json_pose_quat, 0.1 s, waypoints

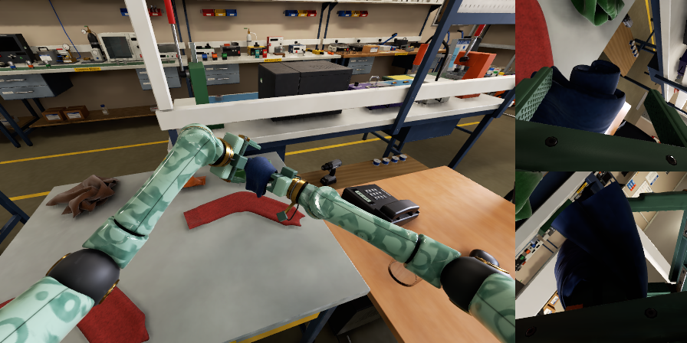R 652 -59 957, 71 70 3, -62 61 49, 5. L 661 -30 977, 54 -54 -64, 45 -46 76, 100. Base. Head -6 38. Camera 180 -9 1320, 78 -8 -61, -10 -99 0
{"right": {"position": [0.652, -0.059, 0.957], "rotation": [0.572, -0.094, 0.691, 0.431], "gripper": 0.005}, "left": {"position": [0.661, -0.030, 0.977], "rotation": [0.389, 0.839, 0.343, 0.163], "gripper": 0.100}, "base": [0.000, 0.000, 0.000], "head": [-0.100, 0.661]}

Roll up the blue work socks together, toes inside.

{"right": {"position": [0.651, -0.058, 0.957], "rotation": [0.569, -0.092, 0.694, 0.432]}, "left": {"position": [0.666, -0.035, 0.969], "rotation": [0.402, 0.833, 0.342, 0.167]}, "base": [0.000, -0.001, 0.000], "head": [-0.099, 0.664]}
